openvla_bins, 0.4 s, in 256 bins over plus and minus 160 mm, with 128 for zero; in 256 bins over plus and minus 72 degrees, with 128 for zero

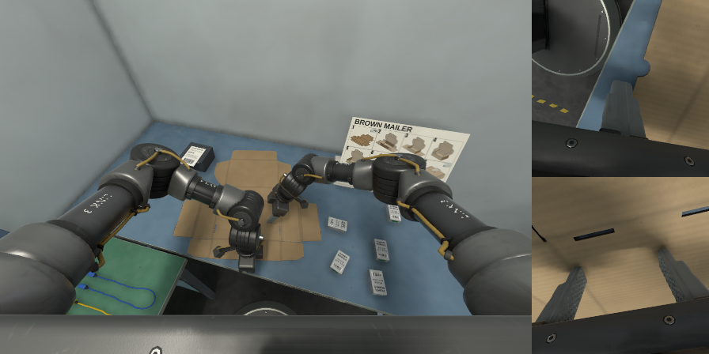R 17 139 824, -38 56 73, -3 79 -62, 80. L -54 291 685, 0 67 74, 3 -74 67, 0. Base. Head 0 52. Camera 751, 0 -62 -79

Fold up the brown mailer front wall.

128 128 128 128 128 128 185 128 132 134 128 128 128 0 128 128 128 128 128
